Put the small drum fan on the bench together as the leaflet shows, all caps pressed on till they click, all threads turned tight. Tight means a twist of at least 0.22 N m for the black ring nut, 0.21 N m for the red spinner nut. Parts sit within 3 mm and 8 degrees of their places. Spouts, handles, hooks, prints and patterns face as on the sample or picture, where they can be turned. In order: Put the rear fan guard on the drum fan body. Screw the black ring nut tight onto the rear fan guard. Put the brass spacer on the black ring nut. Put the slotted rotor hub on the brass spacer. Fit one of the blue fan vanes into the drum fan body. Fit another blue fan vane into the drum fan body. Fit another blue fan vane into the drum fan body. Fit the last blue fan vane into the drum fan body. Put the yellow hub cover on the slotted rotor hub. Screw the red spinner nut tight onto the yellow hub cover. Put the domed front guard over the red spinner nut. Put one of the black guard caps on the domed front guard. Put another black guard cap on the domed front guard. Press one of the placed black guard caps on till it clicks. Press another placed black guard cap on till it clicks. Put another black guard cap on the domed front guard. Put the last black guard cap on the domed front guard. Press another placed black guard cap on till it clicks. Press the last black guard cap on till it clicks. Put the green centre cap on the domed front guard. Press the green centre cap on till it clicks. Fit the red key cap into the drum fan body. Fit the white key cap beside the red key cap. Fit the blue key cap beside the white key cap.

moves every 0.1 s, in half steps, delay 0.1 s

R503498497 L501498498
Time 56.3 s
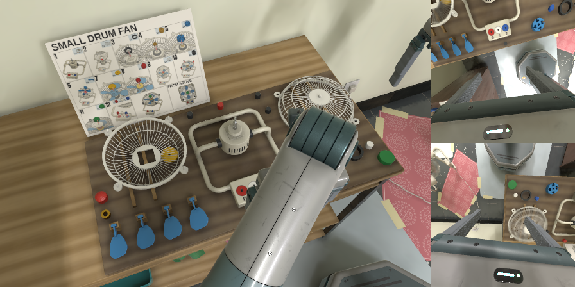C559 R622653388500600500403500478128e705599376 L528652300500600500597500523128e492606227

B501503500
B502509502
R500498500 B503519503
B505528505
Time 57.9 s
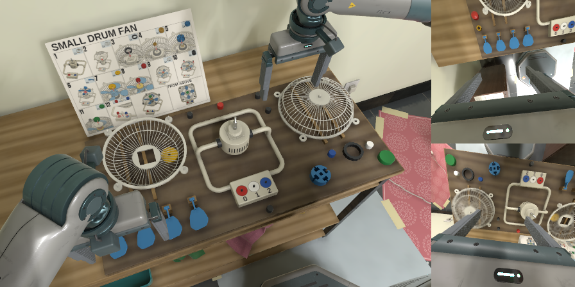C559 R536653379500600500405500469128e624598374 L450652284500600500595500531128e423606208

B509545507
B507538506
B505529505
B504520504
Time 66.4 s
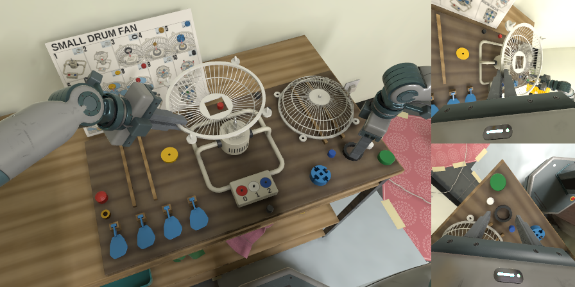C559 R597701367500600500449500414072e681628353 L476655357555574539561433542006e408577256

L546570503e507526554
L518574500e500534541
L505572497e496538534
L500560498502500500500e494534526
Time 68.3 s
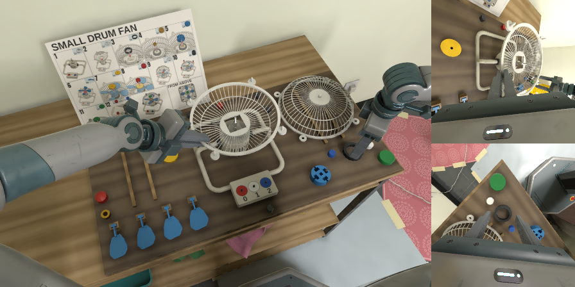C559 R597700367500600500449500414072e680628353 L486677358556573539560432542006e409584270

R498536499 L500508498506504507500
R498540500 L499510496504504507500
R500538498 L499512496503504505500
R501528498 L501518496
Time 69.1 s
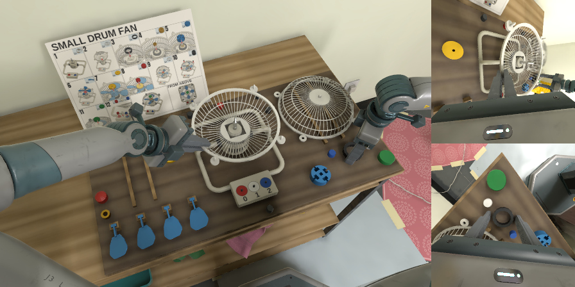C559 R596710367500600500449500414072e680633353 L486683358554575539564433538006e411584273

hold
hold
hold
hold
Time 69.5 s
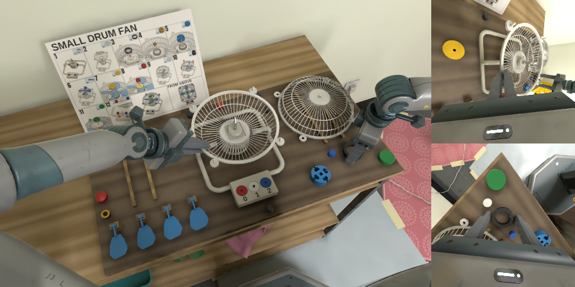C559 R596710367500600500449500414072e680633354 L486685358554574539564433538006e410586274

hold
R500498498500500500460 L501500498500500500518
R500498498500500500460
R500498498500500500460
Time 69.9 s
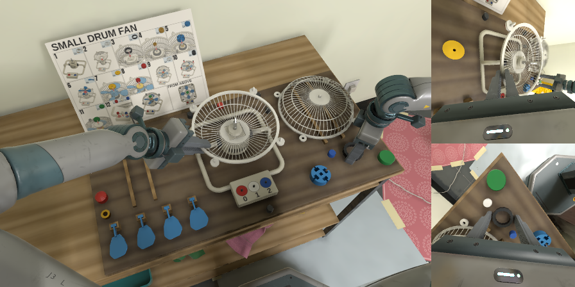C559 R596710367500600500449500414055e680633353 L486685358554574539564433538024e410586274

R502498500500500500490
R502498500500500500490
R501498498500500500490
R500496498 L500496498
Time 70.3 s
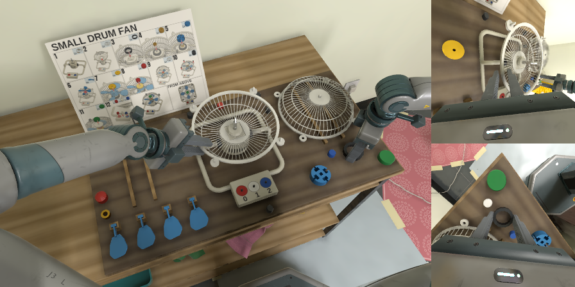C559 R596710367500600500449500414055e680633353 L486685358554574539564433538024e410586274

R500484498 L492488494
R496466499 L484476487
R479438499 L477464481
R455418501502498500500 L469458475499500502500
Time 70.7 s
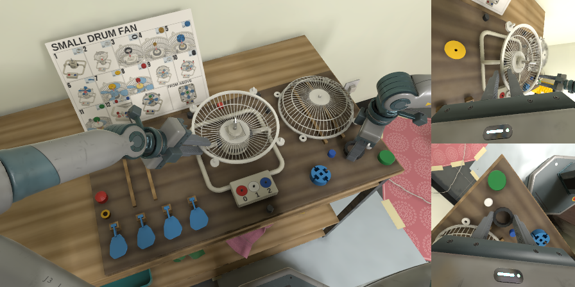C559 R596707367500600500449500414055e680632353 L485683357554574539564433538024e410586272

R425406504502496500500e429458555 L448460466491500513500
R403404508500494500500e405450565 L427470456482500525500e506468474
R389404509500492500500 L401484444468500545500e542412487
R385408508500492500500 L380500433458500562500e556412509
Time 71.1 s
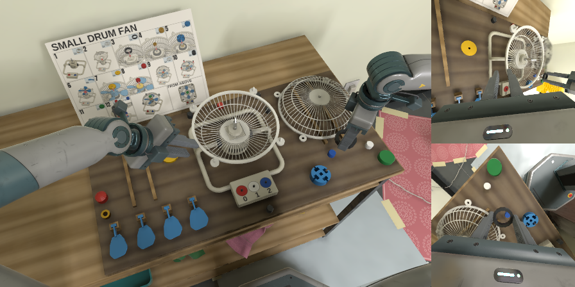C559 R583691368500600500451500413055e670625361 L475677351547581533570442542024e408580263

R380414507500492500500 L378504432453500569500e558428527
R378418508500492500500 L388506439457500566500e538468536
R370424510500492500500 L410504454466498554500e522494540
R366434509500492502500 L436504469475500539500e513504536
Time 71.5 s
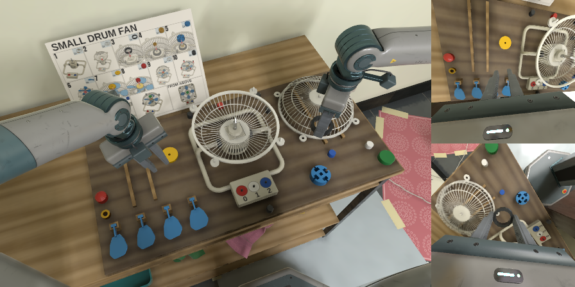C559 R562676369501600500456500410055e649616371 L456678339513599509584484552024e416569265

R362444510500492502500 L465502482485500522500e506508525
R360454508500494502500
R358466509500494502500
R356478509500492502500
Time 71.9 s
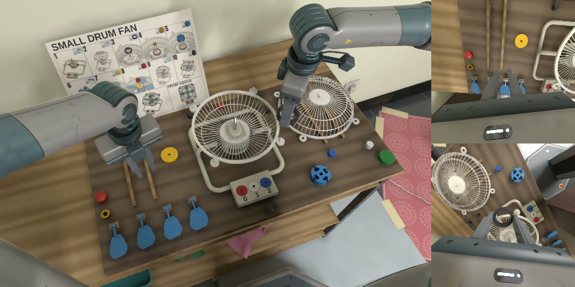C559 R537666371501600499460500408055e624609375 L449678337500600500585500553024e417569269

R358492511502492501500e359490496 L501498498
R367504511502494501500
R401526508502496501500
R437548505
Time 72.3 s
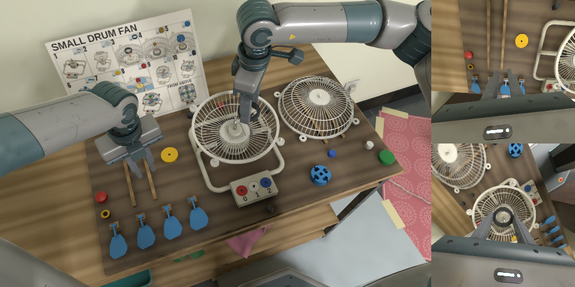C559 R512665372501600499464500407055e599607375 L449678336500600500585500553024e417569269

R474566504
R494570501500498502500
R502562500
R504550499
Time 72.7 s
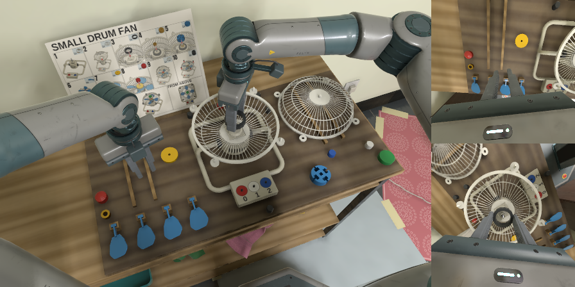C559 R507676373500600500465500406055e591613374 L449678336500600500585500553024e417569269

R503530497
R501514498
hold
hold
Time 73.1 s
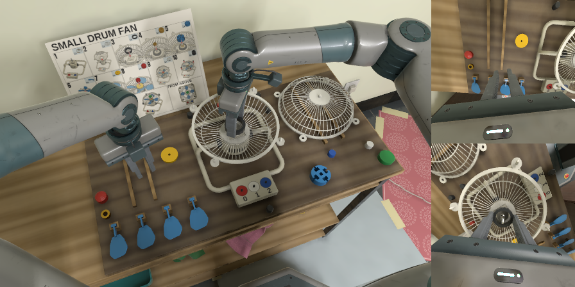C559 R506682372500600500465500406055e592617375 L449678336500600500585500553024e417569269

R504498499
hold
hold
R504498499 L504498499
R506498499 L506498499
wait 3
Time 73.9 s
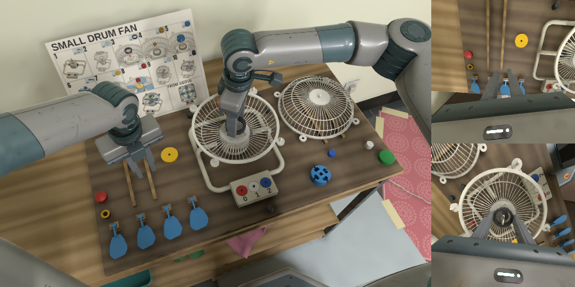C559 R507682373500600500465500406055e592617375 L449678336500600500585500553024e417569269

hold
R502502500
R502508501
R504512501
R504512499
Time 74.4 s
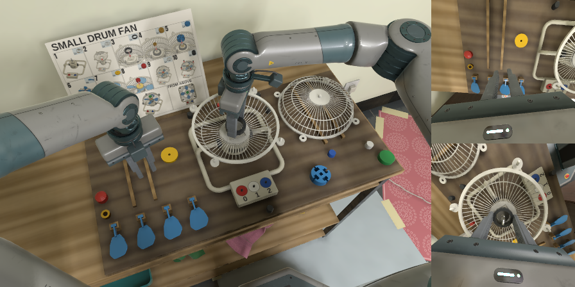C559 R507683373500600500465500406055e592617375 L449678336500600500585500553024e417569269

R503514497
R501514498
R501510498
R504508499
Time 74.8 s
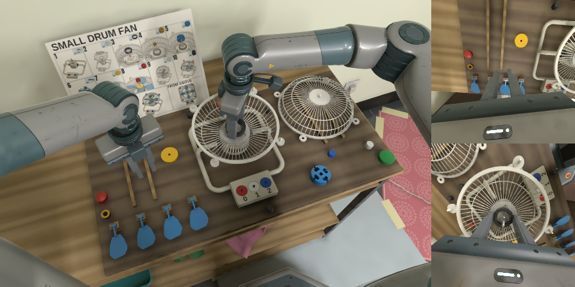C559 R507685373500600500465500406055e592619375 L449678336500600500585500553024e417569269

hold
hold
hold
R506502499500522500500
R506502499500546500500
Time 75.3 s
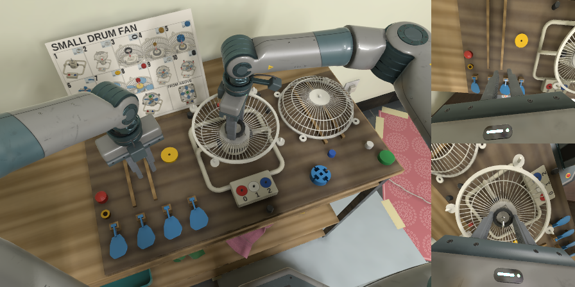C559 R507685373500600500465500406055e592619375 L449678336500600500585500553024e417569269

R506502499500580500500
R506502499500606500500
R506502499500624500500e496492499
R506502499500630500500
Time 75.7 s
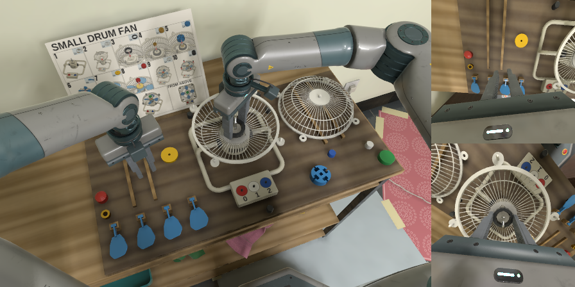C559 R507685373500600500431500427055e592619375 L449678336500600500585500553024e417569269

R506502499500632500500
R506502499500632500500
R506502499500632500500
R506502499500632500500
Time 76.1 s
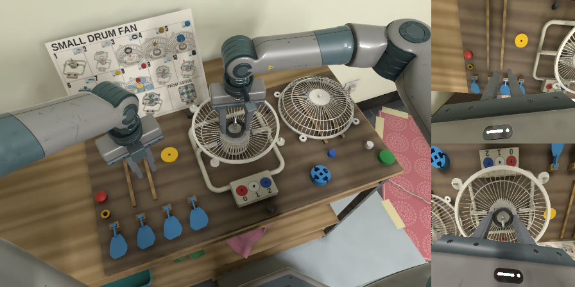C559 R506686373499600500400499497055e592617375 L449678336500600500585500553024e417569269

R506502499500632500500
R506502499500632500500
R506502499500632500500
R506502499500630500500e498492499
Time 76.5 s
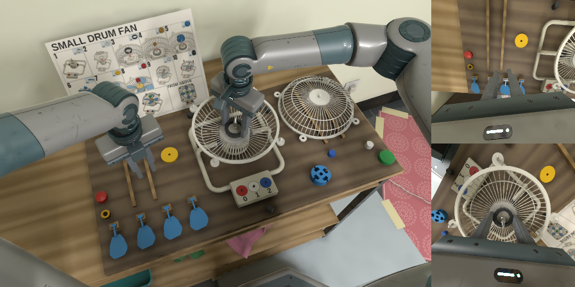C559 R506686373500600501428499569055e592616375 L449678336500600500585500553024e417569269

R506502499500630500500
R506502499500632500500
R506502499500632500500
R506502499500632500500
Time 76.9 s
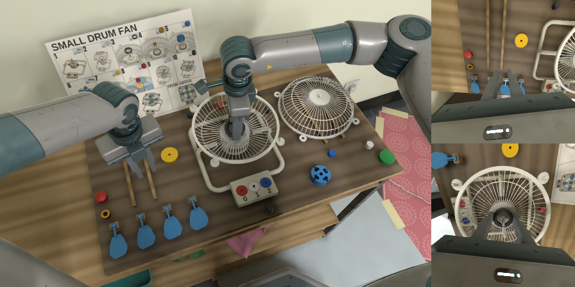C559 R506686373500600501498499600055e592615374 L449678336500600500585500553024e418569269

R508502498500632500500
R508502498500632500500
R508502498500632500500e498488499
R508502498500632500500
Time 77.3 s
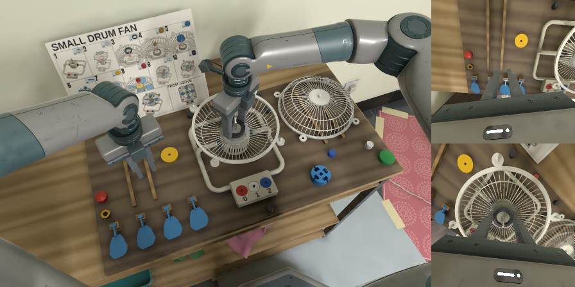C559 R506686373500600500570500571055e591613374 L449678336500600500585500553024e418569269

R508502498500632500500
R508502498500632500500
R506502499500630500500
R506502499500630500500
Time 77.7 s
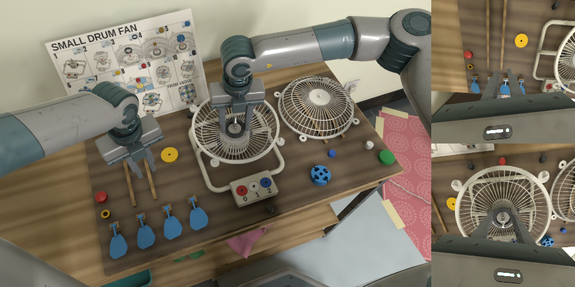C559 R506686373500600500600500500055e592611374 L449678336500600500585500553024e417569269

R506502499500632500500
R506502499500628500500
R506502499500608500500
R506502499500582500500
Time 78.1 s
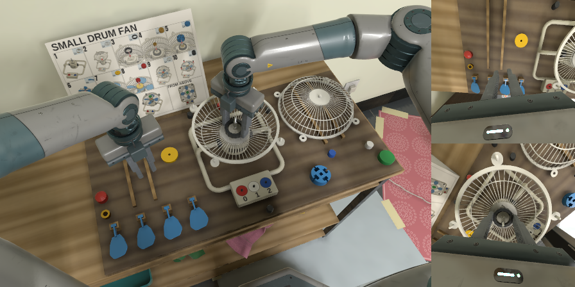C559 R507686373500600500571500430055e591609374 L449678336500600500585500553024e417569269

R506502499500550500500
hold
hold
hold
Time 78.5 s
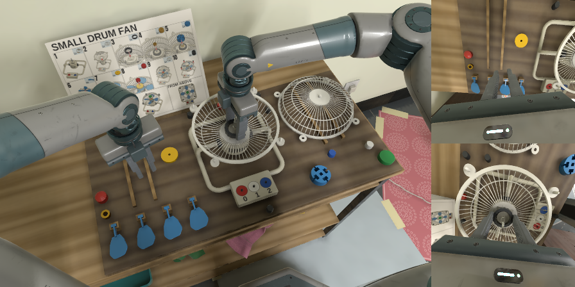C559 R507686373500600500540500408055e591608374 L449678336500600500585500553024e417569269

hold
R506502499500500500514
hold
hold
hold
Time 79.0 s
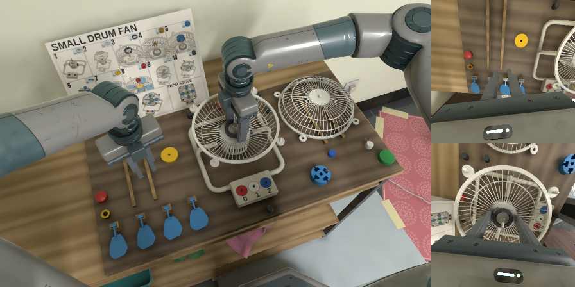C559 R507687373500600500540500408069e592608374 L449678336500600500585500553024e417569269

R501496498500488500500
R501496498500468500500
R502496500500436500500
R502496500500404502500e496508501
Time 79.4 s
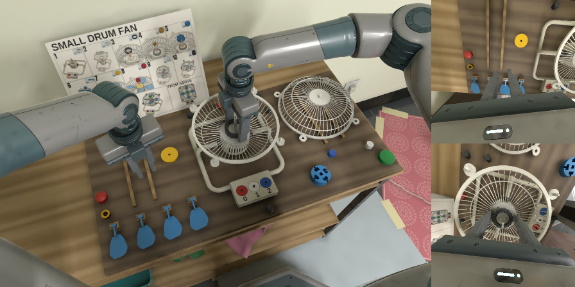C559 R507686373500600500546500411069e592608374 L449678336500600500585500553024e417569269

R502496500500380502500
R501496498500370500500
R503496497502366500500
R501498498500366500500
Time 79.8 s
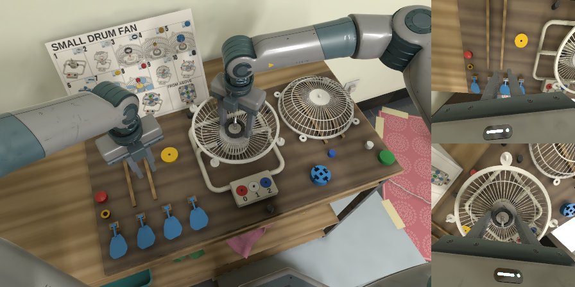C559 R507686373500600500590500457069e592609374 L449678336500600500585500553024e417569269

R503498497500366500500
R502498500500366500500
R502498500500366502500
R502498500500366502500
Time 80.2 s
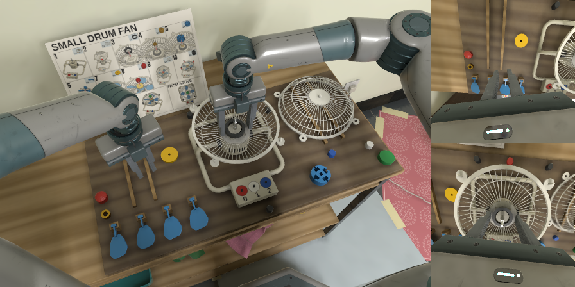C559 R507686373500600500593500537069e592612374 L449678336500600500585500553024e417569269

R504500499500366500500
R502498500500366500500
R501498498500364500500e498510500
R501498498500364500500
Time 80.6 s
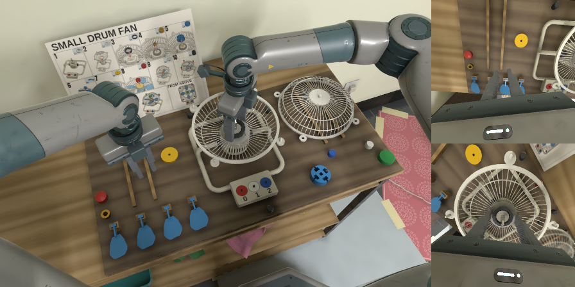C559 R507686373500600500537500593069e592615375 L449678336500600500585500553024e417569269

R503498497500366500500
R504498499500366500500
R502498500500366500500
R502498500500366500500
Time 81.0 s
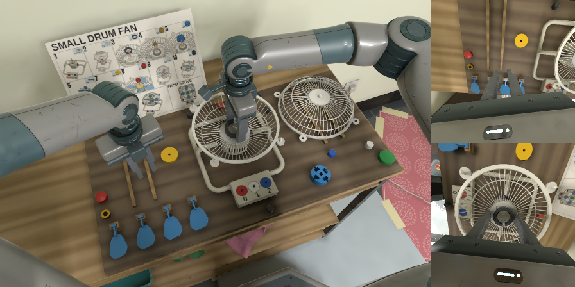C559 R507686373500600500457500590069e592616375 L449678336500600500585500553024e417569269

R501498498500366500500
R501498498500366500500e500506500
R503498497500366500500
R504498499500366500500
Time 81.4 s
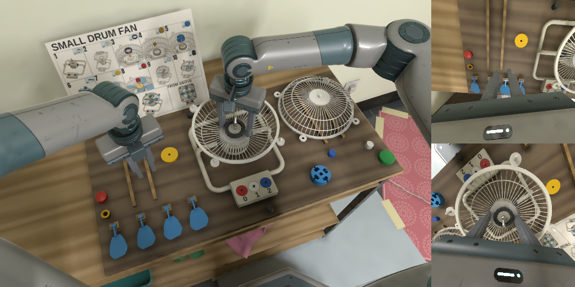C559 R507686373500600500405500531069e592618375 L449678336500600500585500553024e417569269

R502498500500366500500
R502498500500366500500
R502500500500366500500
R503500497500366500500
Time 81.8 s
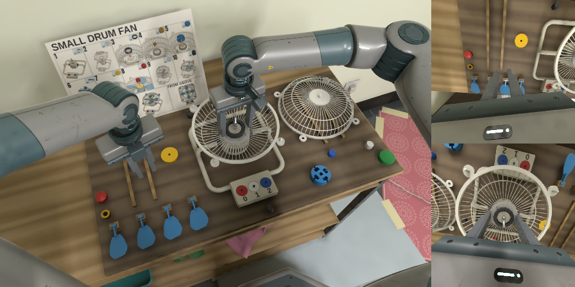C559 R507686373500600500412500452069e592619375 L449678336500600500585500553024e417569269

R503498497500378500500
R502498500500400500500
R502498500500432500500
R502498500500464500500
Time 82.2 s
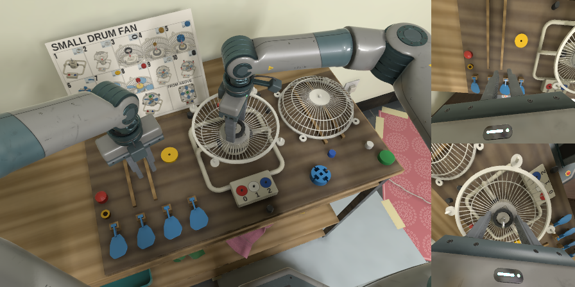C559 R507686373500600500468500405069e592620375 L449678336500600500585500553024e417569269

hold
hold
hold
R501498498500500502476
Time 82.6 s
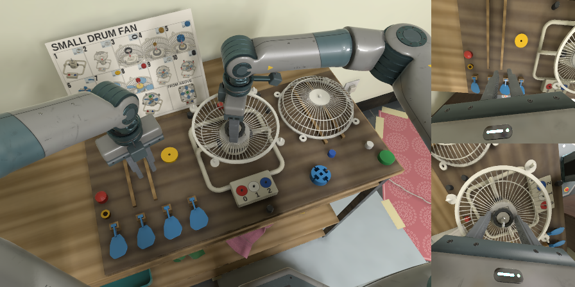C559 R507686373500600500484500401069e592620375 L449678336500600500585500553024e417569269

hold
hold
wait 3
R504498499500504500500
R504498499500522500500
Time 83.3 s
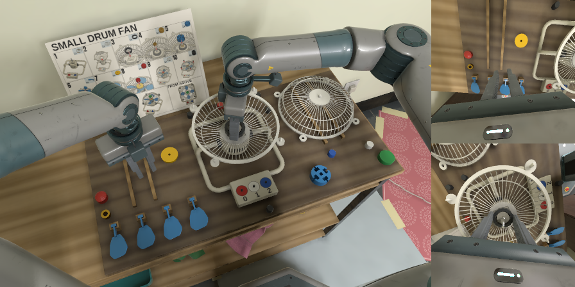C559 R507686373500600500484500401055e592620375 L449678336500600500585500553024e417569269

R504498499500548500500e496492499
R504498499500582500500
R502498500500610500500
R502498500500628500500
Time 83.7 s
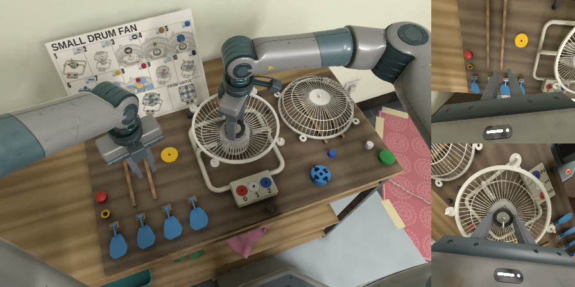C559 R507686373500600500453500412055e592619375 L449678336500600500585500553024e417569269

R504498501500634500500
R504498501500634500500
R504498501500634500500
R504498501500636500500
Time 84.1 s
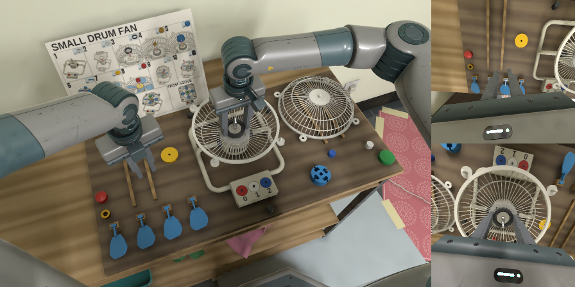C559 R507686372500600500404500472055e592618375 L449678336500600500585500553024e417569269

R504498501500636500500
R507498502500636500500
R507498502500636500500
R507498502500636500500e496490499
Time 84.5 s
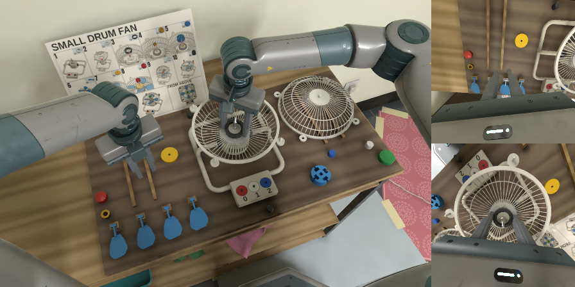C559 R506686372500600500414500551055e592618375 L449678336500600500585500553024e418569269

R508498500500636500500
R508498500500636500500
R508498500500636500500
R508498500500636498500
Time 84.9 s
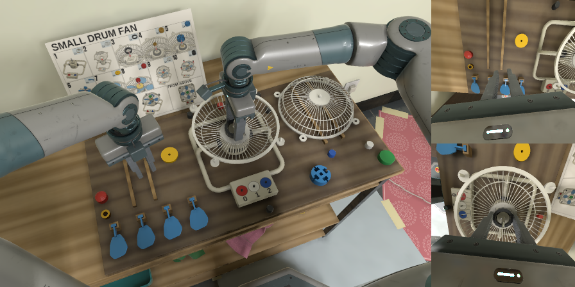C559 R506686373499600500489500599055e592616375 L449679336500600500585500553024e417569269

R510498500500634498500
R510498498500634498500e500488498
R510498498498634499500e500486498
R510498498498636500500
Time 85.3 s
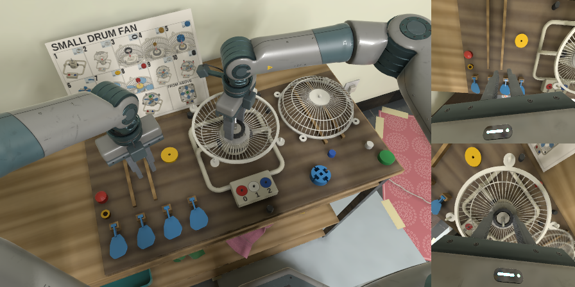C559 R506686373500600501557500582055e592614375 L449678336500600500585500553024e417569269

R509498496498636500500
R507498496498636500500
R507498496498636500500
R507498496498636500500
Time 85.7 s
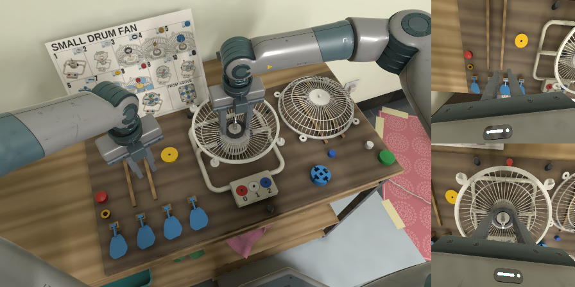C559 R506686373500600501599500515055e592612374 L449678337500600500585500553024e418569269

R507498496498634500500
R505498497500634500500
R505498497500630500500
R505498497500612500500
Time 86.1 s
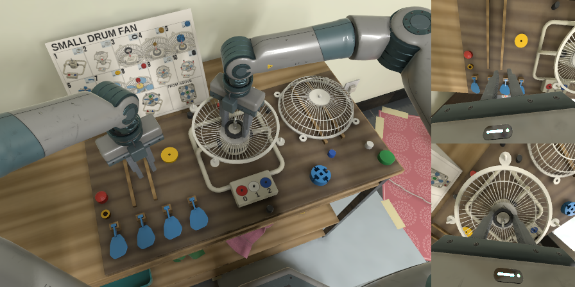C559 R507687373500600500579500438055e592610374 L449678336500600500585500553024e417569269

R505498497500586500500
R503498497500552500500
hold
R503498497
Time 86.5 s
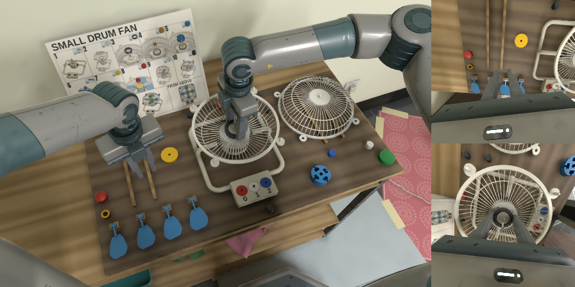C559 R507687373500600500541500409055e592609374 L449678336500600500585500553024e417569269

hold
hold
R503498497500500500514
hold
hold
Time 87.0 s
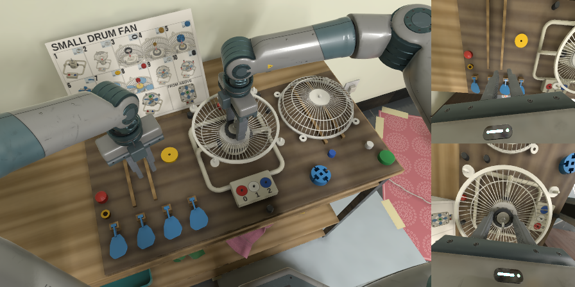C559 R507687373500600500540500408068e591608374 L449678336500600500585500553024e417569269

hold
R502498500500488500500
R502498500500466500500
R502498500500436500500
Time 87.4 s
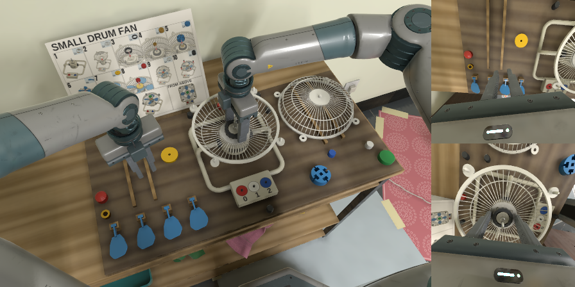C559 R507687373500600500543500410069e591608374 L449678336500600500585500553024e417569269

R504498499500404500500e502508501
R504498499500380500500
R501498498500370502500
R501500498500366500500
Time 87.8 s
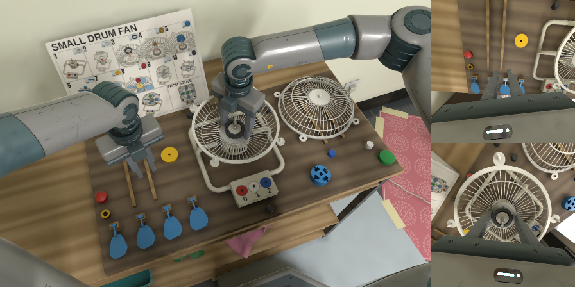C559 R507686373500600500586500448069e592609374 L449678336500600500585500553024e417569269

R501500498500366500500
R502498500500364500500
R501498498500366500500
R502498500500366500500
